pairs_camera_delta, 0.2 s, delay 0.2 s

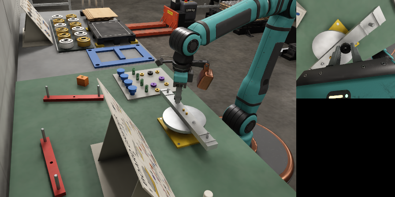R 115 -6 991, -4 84 54, 14 -53 84, 28. Base. Camera 632, 4 -84 -54

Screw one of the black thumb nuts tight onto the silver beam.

position x=+0 y=+6 z=+4 grip=-8 | base forward=+0 left=+0 turn_left=+0.0
